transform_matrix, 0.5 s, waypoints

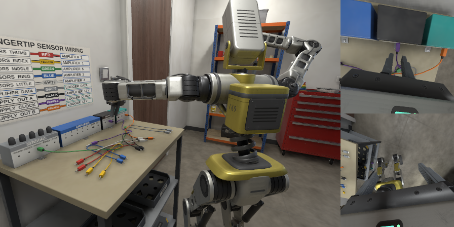R 290 -180 352, 0 0 -100, 0 -100 0, 110. L 452 555 93, 18 22 -96, 77 -63 0, 22. Base. Camera -596 425 388, 94 -20 -27, -20 -98 4
right matrix: 1.000 -0.001 -0.001 0.290 -0.001 -1.000 0.002 -0.180 -0.001 -0.002 -1.000 0.352; gripper: 0.110
left matrix: 0.609 0.773 0.180 0.452 0.741 -0.635 0.220 0.555 0.285 -0.001 -0.959 0.093; gripper: 0.022
base: 0.000 0.000 0.000

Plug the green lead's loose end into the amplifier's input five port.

left matrix: 0.892 0.356 0.279 0.419 0.339 -0.935 0.109 0.508 0.300 -0.003 -0.954 0.099; gripper: 0.029
